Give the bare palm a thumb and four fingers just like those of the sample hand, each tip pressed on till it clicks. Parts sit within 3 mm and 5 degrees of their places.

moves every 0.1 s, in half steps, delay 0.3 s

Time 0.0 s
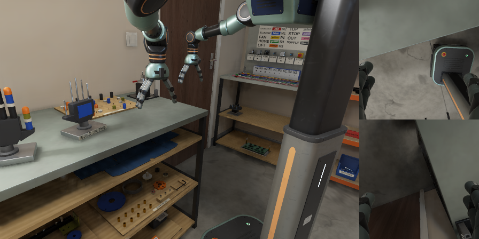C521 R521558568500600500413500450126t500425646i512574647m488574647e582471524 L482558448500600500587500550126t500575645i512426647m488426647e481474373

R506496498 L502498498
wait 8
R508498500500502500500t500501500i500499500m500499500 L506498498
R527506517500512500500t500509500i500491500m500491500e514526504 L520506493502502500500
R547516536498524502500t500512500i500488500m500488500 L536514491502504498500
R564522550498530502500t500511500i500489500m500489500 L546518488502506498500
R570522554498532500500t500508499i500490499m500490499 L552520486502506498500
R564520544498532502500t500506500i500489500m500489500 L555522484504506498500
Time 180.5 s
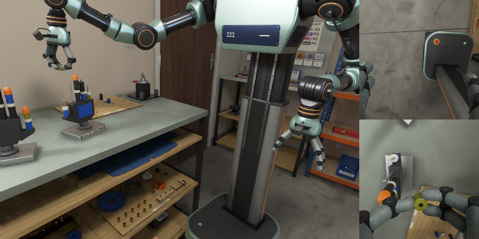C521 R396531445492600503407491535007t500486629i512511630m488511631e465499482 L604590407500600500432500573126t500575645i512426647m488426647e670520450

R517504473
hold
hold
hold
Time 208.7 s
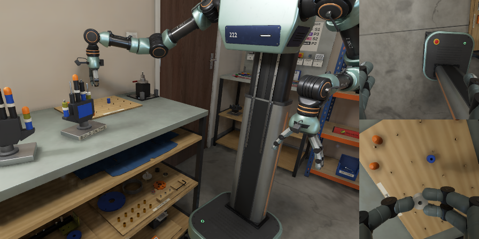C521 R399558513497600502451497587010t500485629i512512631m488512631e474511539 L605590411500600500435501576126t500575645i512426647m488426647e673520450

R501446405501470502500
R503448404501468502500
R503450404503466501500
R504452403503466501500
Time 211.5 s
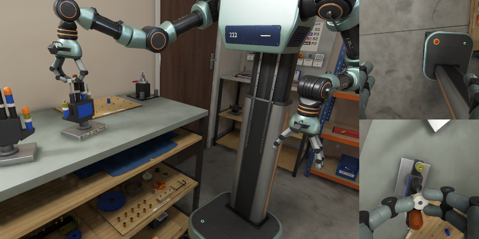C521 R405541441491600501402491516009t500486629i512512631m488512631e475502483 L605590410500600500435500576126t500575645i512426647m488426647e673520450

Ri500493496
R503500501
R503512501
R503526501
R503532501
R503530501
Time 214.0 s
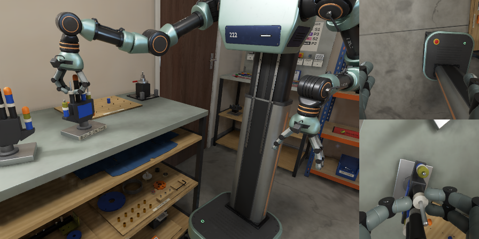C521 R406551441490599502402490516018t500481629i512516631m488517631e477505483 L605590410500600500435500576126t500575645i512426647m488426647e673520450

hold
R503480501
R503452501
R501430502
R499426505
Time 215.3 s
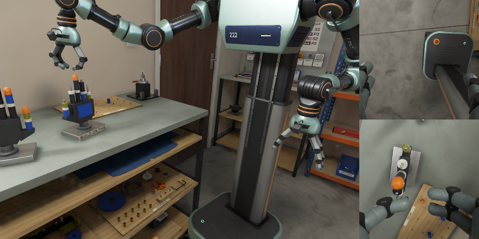C521 R400532456491600503403490523022t500480629i512519631m488519631e471502492 L605590410500600500435500576126t500575645i512426647m488426647e673520450

R504552599500510500500
R507554600500510500500
R509552596500510500500
R510552598500510500500
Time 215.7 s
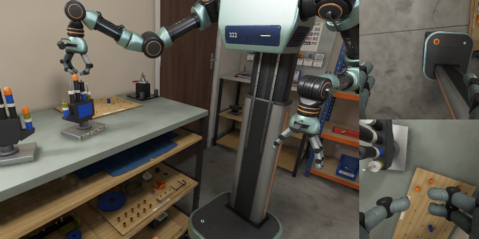C521 R399542478491600503406490532022t500480629i512519631m488519631e471511510 L605590410500600500435500576126t500575645i512426647m488426647e673520450

R513552599500508500500
R513552599500508500500
R514550598500508500500
R514548598500508500500
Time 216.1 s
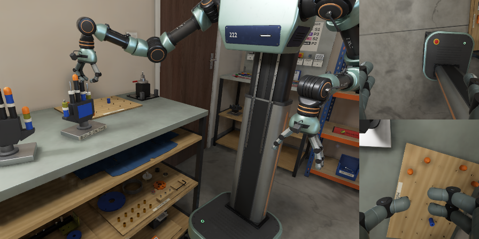C521 R401554498491600504408490538022t500480629i512519631m488519631e475516530 L605590411500600500435500576126t500575645i512426647m488426647e673520450

R514548598499506498500
R513548596499506498500
R514546593500504500500
R514542582501504502500
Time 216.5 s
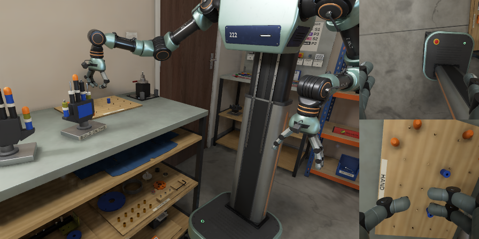C521 R403565519492600504410491543022t500480629i512519631m488519631e480513549 L605590411500600500435500576126t500575645i512426647m488426647e673520450

R512534569
R509528557500502500500
R507516537
R504506516
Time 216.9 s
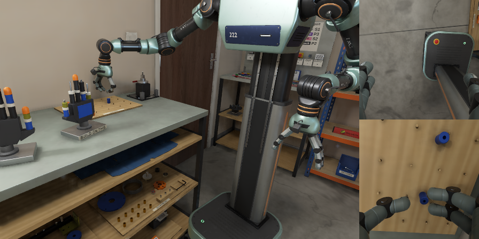C521 R406574536492600505412490546022t500480629i512519631m488519631e485508562 L605590411500600500435500576126t500575645i512426647m488426647e673520450

hold
hold
hold
hold
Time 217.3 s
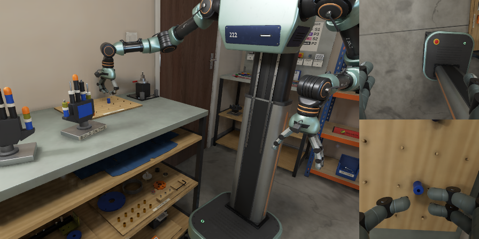C521 R406577541492600505412491546022t500480629i512519631m488519631e485506565 L605590411500600500435501576126t500575645i512426647m488426647e673520450

hold
R503498498
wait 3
R500518500
R500536500
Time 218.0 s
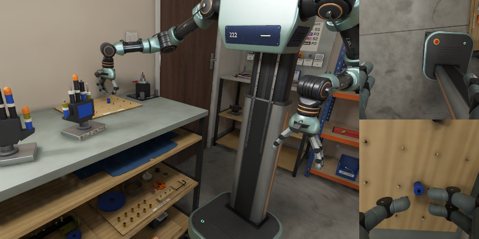C521 R407577541492600505412491546022t500480629i512519631m488519631e485506565 L605590411500600500435501576126t500575645i512426647m488426647e673520450

R502542499
R502536499
R502526499
R502516499
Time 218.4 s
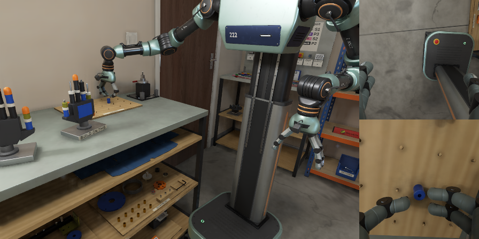C521 R406583541492600505412491546022t500480629i512519631m488519631e486511561 L605590411500600500435501576126t500575645i512426647m488426647e673520450

hold
hold
R503498501
hold
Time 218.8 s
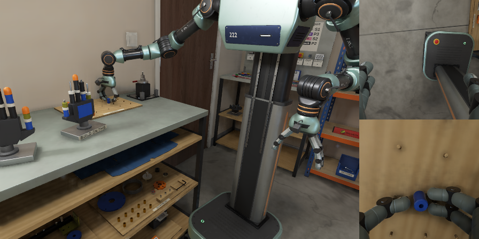C521 R406588541492600505412491546022t500480629i512519631m488519631e486513559 L605590411500600500435501576126t500575645i512426647m488426647e673520450

Rt500505501i500495500m500495500
Rt500506501
R503496501t500505500i500495500m500494500
Rt500504500i500495500m500494500
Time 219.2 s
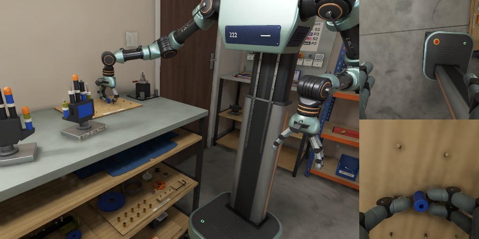C521 R406588541492600505412491546020t500481629i512518631m488518631e486513559 L605590411500600500435501576126t500575645i512426647m488426647e673520450

R503494501t500498500i500495500m500499500
R503478498t500498499i500495500m500500499
R502458492i500497500
R499444475500498500500t500504498i500499499m500496498
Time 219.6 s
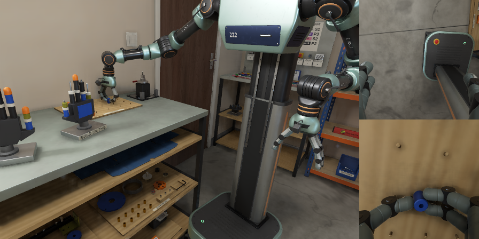C521 R407587542492600505412491546010t500485631i512512631m488513632e486513560 L605590411500600500435501576126t500575645i512426647m488426647e673520450

R499436454t500506498i500498498m500494498
R498434432500494500500t500505498i500499498m500496498
R495434415500492500500i500498499m500496499
R494436409500492500500t500504498i500498499m500495498
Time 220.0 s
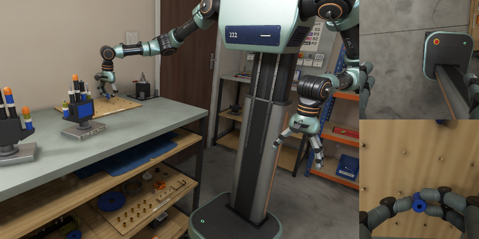C521 R406577537492600505411491546009t500485629i512509630m488513631e485509561 L605590411500600500435501576126t500575645i512426647m488426647e673520450

R491438408500492500500t500505498m500494498
R489438405500490500500t500505497i500498499m500493497
R491440404500490500500t500506497i500497499
R491442404500492500500m500492496
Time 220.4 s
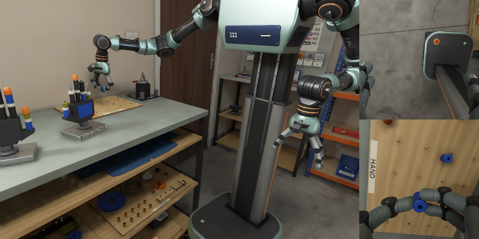C521 R404564518491600504409490540008t500485629i512508630m488513631e481513551 L605590411500600500435501576126t500575645i512426647m488426647e673520450

R492444405500492500500
R491442404500490500500t500506497
R492444405500492500500i500499500
R493444403500492500500t500507497m500491496
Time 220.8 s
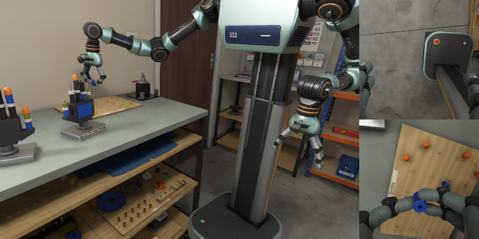C521 R402552498491600503406491534007t500486629i512507629m488513631e475515531 L605590411500600500435501576126t500575645i512426647m488426647e673520450

R494446402501490502500t500507496m500491495
R497448403501490502500
R500448399498492501500
R503452401498492501500m500490495
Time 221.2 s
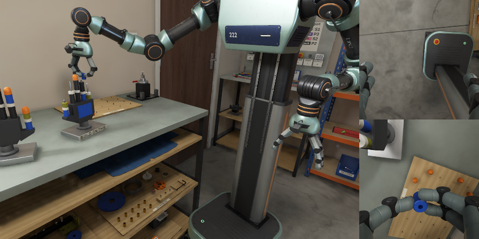C521 R400542480492600503405491529007t500486630i512507630m488513632e472512515 L605590410500600500435501576126t500575645i512426647m488426647e673520450

R509460403501490502500
R518468407501490502500i500498499m500490494
R524480417498492501500t500508495
R527492434498494501500
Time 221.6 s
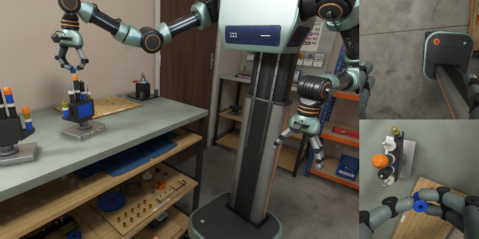C521 R400532456491600502403491521007t500486630i512507630m488513632e470501492 L605590410500600500435501576126t500575645i512426647m488426647e673520450

R528500452m500489494
R518502476
hold
hold
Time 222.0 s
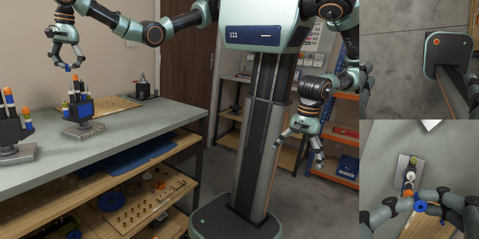C521 R405529442490600502402490517007t500486629i512507630m488513631e473497482 L605590410500600500435500576126t500575645i512426647m488426647e673520450

hold
hold
Ri500499500m500489493
R502498503
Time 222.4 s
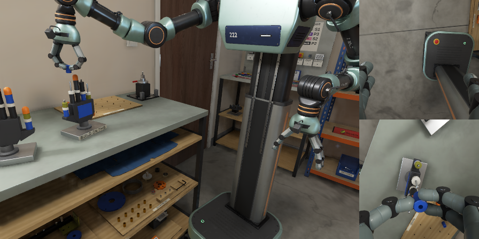C521 R405530441490600501402490517007t500486629i512507630m488513631e474498481 L605590410500600500435500576126t500575645i512426647m488426647e673520450

hold
hold
hold
R502516499502498496500
R502532496506498494500
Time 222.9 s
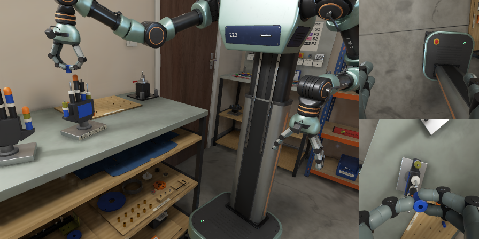C521 R405530441490600501402490517007t500486629i512507630m488513631e474498482 L605590410500600500435500576126t500575645i512426647m488426647e673520450

R502530496
R502522499
R502514503
R502510503
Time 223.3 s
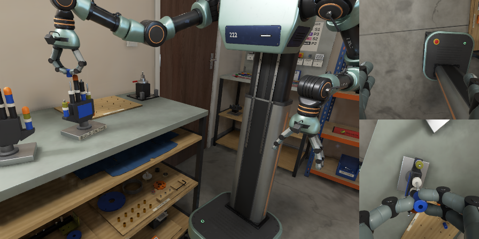C521 R405535440493600504402493516007t500486629i512507630m488513631e474497480 L605590410500600500435500576126t500575645i512426647m488426647e673520450

R502508503i500500501m500488493
R503508501
hold
hold
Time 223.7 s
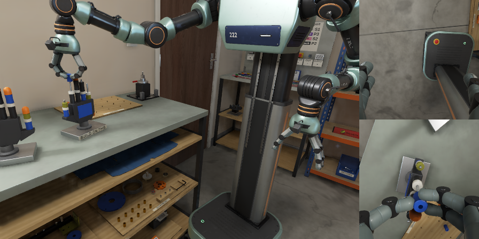C521 R405538440493600504402492516007t500486629i512507630m488513631e474498481 L605590410500600500435500576126t500575645i512426647m488426647e673520450

hold
R502514503
R501532502
R501534502
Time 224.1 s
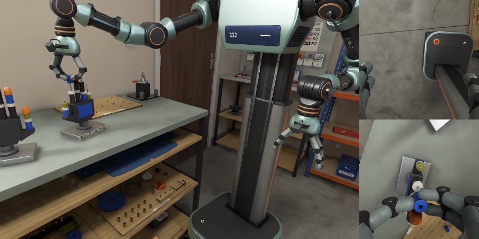C521 R405539440493600504402492516007t500486629i512507631m488513631e474498481 L605590410500600500435500576126t500575645i512426647m488426647e673520450

R501526502
R504512502
R504504502
hold
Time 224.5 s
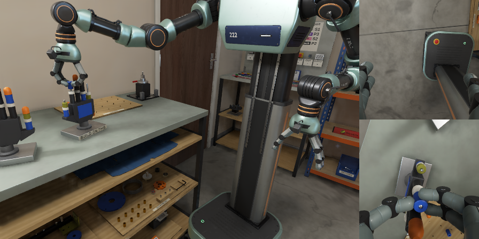C521 R405545440493600504402492516007t500486629i512507631m488513631e475500481 L605590410500600500435500576126t500575645i512426647m488426647e673520450

hold
Rt500506497m500491494
Rt500502499m500497498
Rt500499500i500501500m500501500
Rt500498500i500503500m500502500
Rt500496500i500504500m500503500
